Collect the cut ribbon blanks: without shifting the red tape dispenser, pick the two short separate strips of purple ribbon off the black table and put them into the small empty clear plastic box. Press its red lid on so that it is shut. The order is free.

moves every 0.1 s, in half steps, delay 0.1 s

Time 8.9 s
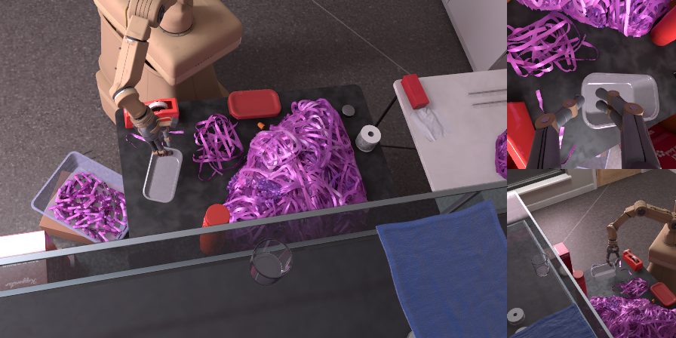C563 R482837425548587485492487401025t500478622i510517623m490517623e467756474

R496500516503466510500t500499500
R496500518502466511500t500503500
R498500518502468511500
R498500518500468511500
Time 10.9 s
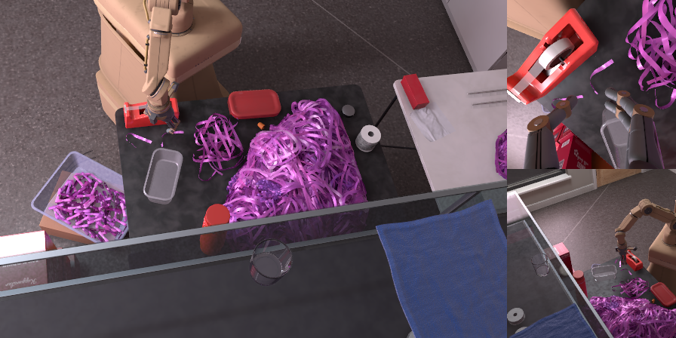C563 R477845446504599510592500462036t500474622i510525623m490525623e477750476

R500526500
R500508500
hold
hold
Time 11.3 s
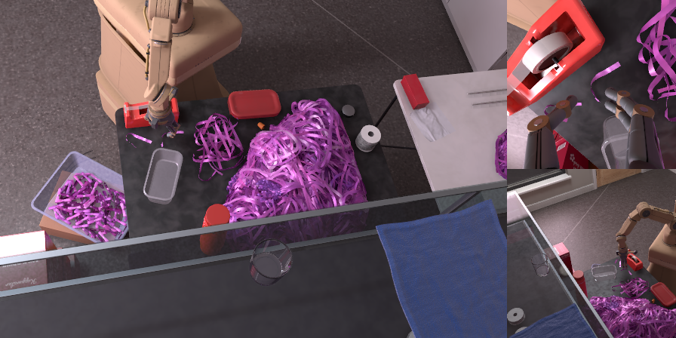C563 R477849446504599509593500462036t500474622i510525623m490525623e478752475

R501514498500496500500t500503500i500497500m500497500
R501528498500494500500t500505500i500494500m500495500
R500534500500494500500t500505500m500495500
R500536500500494500500t500505500i500494500m500495500
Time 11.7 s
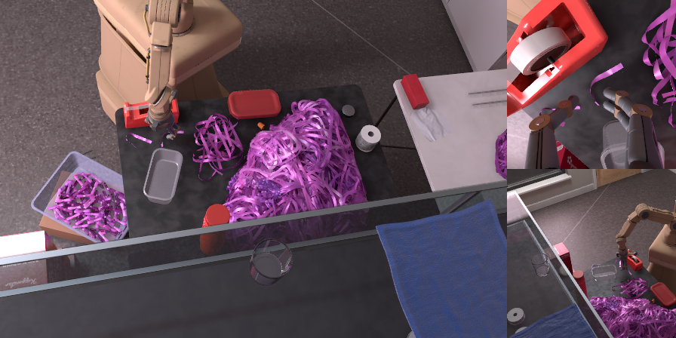C563 R477855446504599510594500465028t500478622i510521623m490521623e477755473

R500530500t500505500i500494500m500495500
R500522500t500505500i500494500m500495500
R501512498t500505500i500494500m500495500
Rt500505500i500494500m500495500
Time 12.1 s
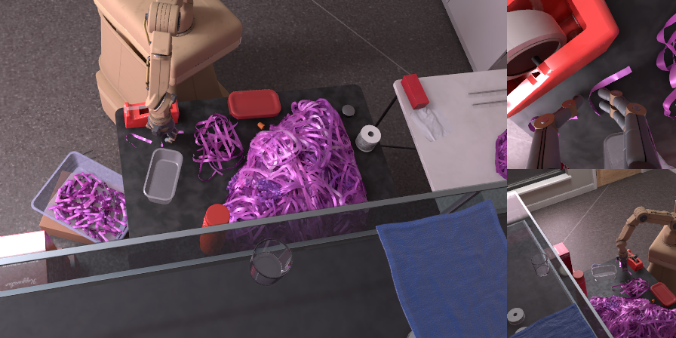C563 R477859446503599510594500467016t500484622i510514624m490516623e477759471

Rt500505500i500494500m500495500
Rt500505500i500494500m500495500
Rt500505500i500494500m500495500
Rt500505500i500494499m500495500
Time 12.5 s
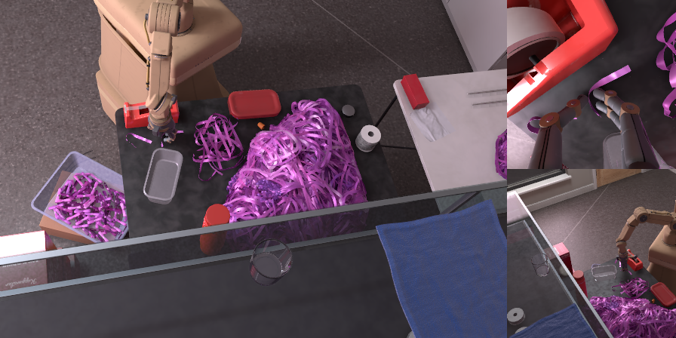C563 R477859446504599509594500467005t500490622i510507624m490511623e477759471

Rt500505500i500494499m500495500
Rt500505500i500494500m500495500
Rt500505500i500495500m500495500
Rt500505500m500495500
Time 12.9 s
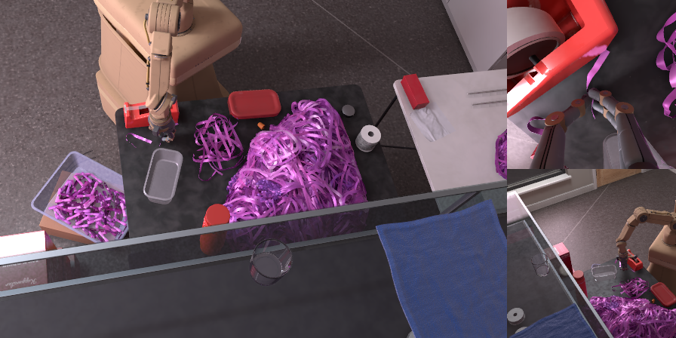C563 R477859446503599509594500467000t500494623i510502624m490506623e477759471

R500498500t500506500m500495500
R500492500t500505499m500495500
R500480500t500504498m500498499
R500466500t500505498i500494498m500496499
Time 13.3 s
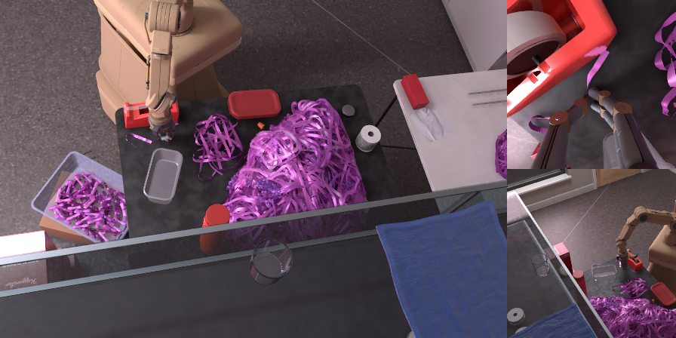C563 R477857446503599510594500467000t500496624i510503625m490504624e478757472

R500442500
R501418498
R501406492m500497498
R501406479497500501500t500506497
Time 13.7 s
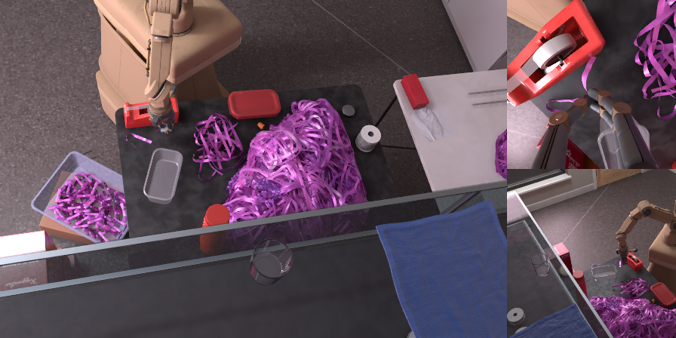C563 R477840446503600509594500467000t500496624i510502625m490504624e478747478

R503426450491500501500
R507452422487500501500
R510478403484500503500
R508494396482500502500
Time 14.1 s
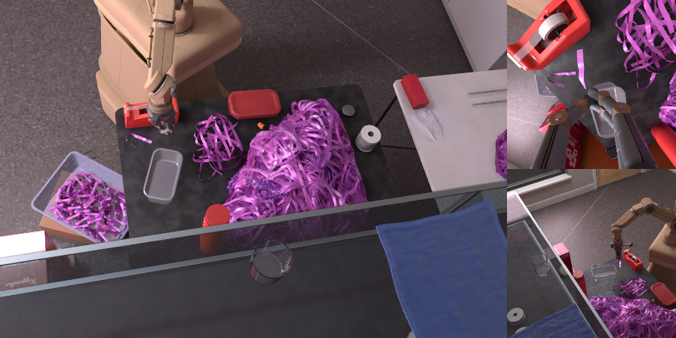C563 R479829430502600500594498467000t500496624i510502625m490504624e479748477

R509500401482500502500
R508502409482500504500m500496499
R507502430484500503500
R504502455489500500500
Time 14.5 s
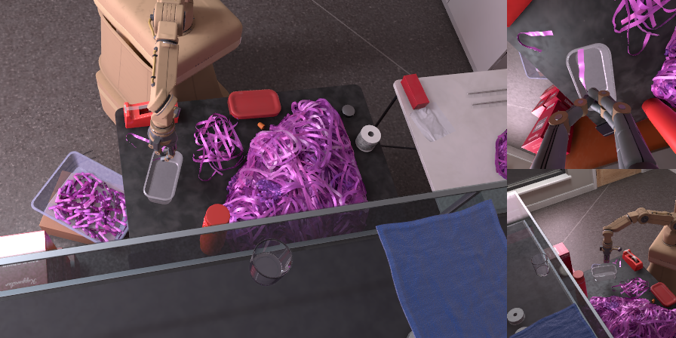C563 R480829411500599489594496467000t500496624i510502625m490504624e481761470

R502500477
hold
hold
hold
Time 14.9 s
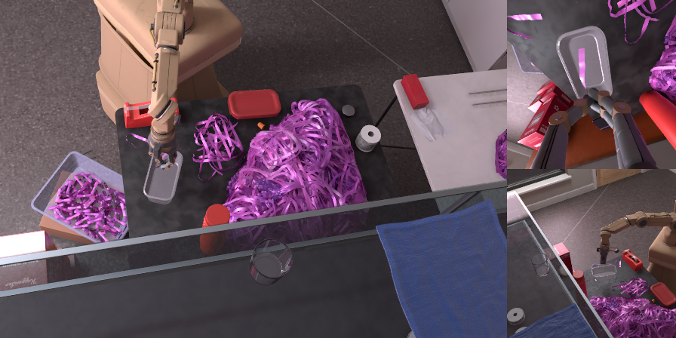C563 R481829408500599486594496467000t500496624i510502625m490504624e481764469

hold
hold
R499500497
hold
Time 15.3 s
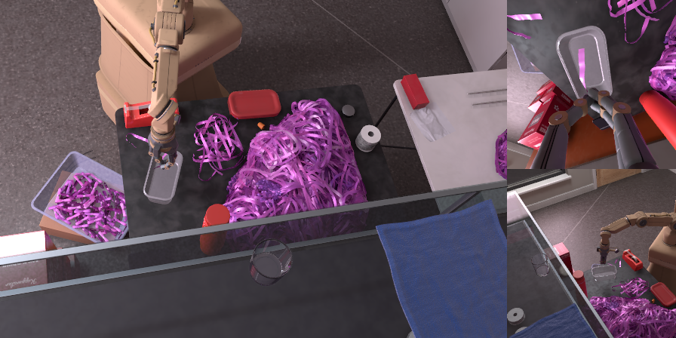C563 R481829408500599486594495467000t500496624i510502625m490504624e481764469

hold
hold
hold
hold
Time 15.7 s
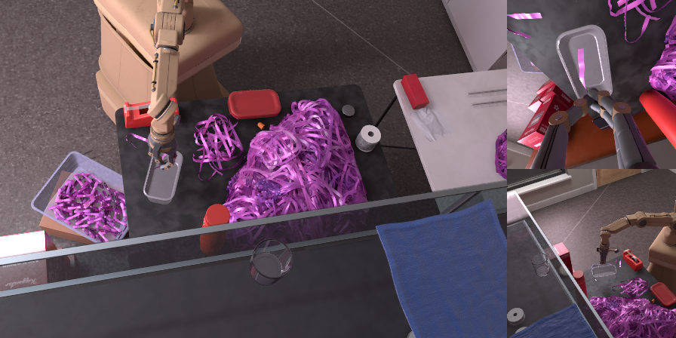C563 R480829408500599486594495467000t500496624i510502625m490504624e481764469

R502516501500494500500
R503532503499488502500
R503552503499488502500
R503566503499488502500
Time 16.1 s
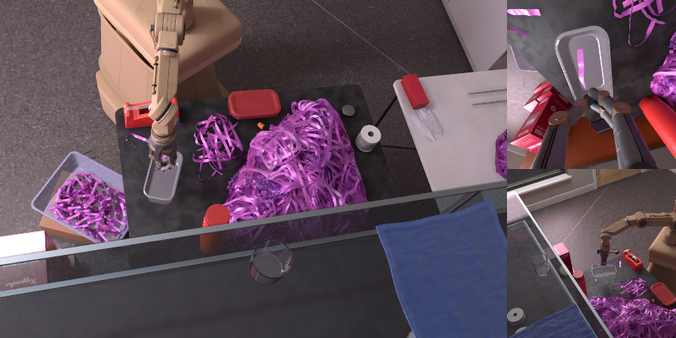C563 R481836409500599486596496473000t500496624i510502625m490504624e481766468

R502568501
R502564501500498500500
R500554500
R500540500
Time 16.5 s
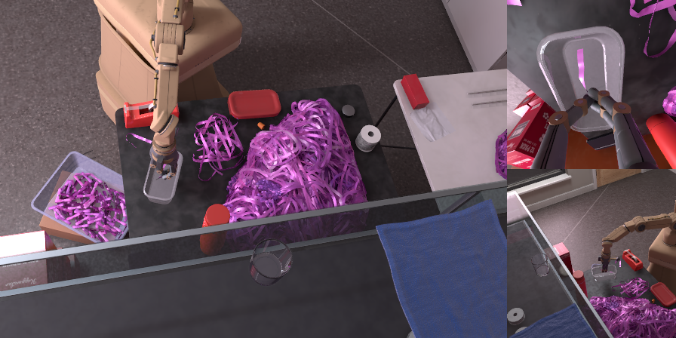C563 R481850409500599486597497477000t500496624i510502625m490504624e481773466

R500520500
R501506498
hold
hold
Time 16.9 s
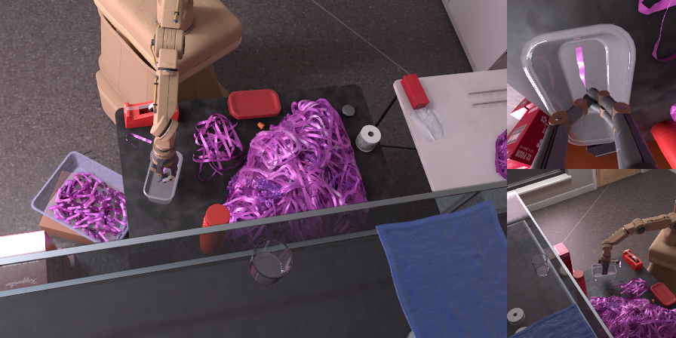C563 R481853409500599486597497477000t500496624i510502625m490504624e481776466

R500492500t500505498
R500480500t500501498i500499498m500500498
R500456500t500494499i500506499m500505499
R500436500t500490499i500511499m500509500
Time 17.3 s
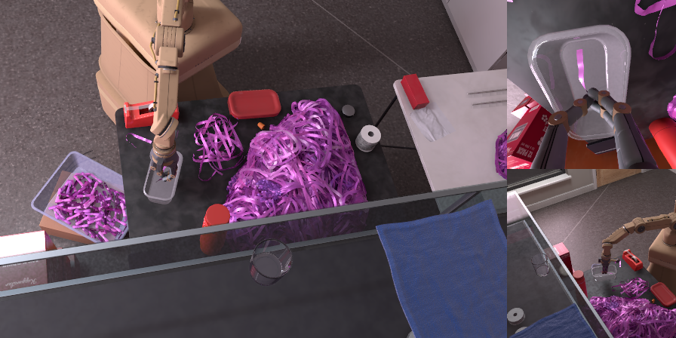C563 R481847409500599486597497477000t500495623i510503624m490505623e481772467

R500442500t500490499i500512499m500509500
R500460500t500494500i500508500
R500480500i500504500
hold
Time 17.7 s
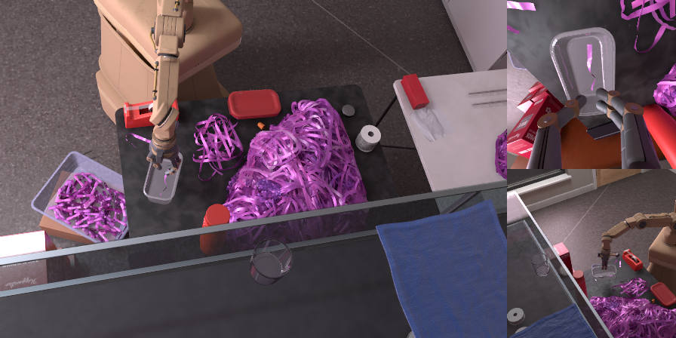C563 R481838409500599486597497477013t500486622i510513623m490513623e481766468

hold
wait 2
R490500511502496501500t500495500i500505500m500505500
R476498525506492500500t500489500i500511500m500511500
R456496544511488500500
